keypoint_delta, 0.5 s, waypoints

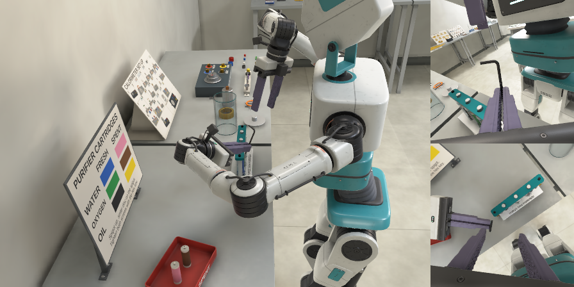R 119 670 1231, -24 97 -6, 75 23 62, 66. L 56 798 1178, 73 37 58, 58 13 -81, 5. Base. Camera 995, -3 55 83, 100 6 0

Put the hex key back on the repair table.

R507492538484495486520505516 L428517513430609439443611436 B500500500
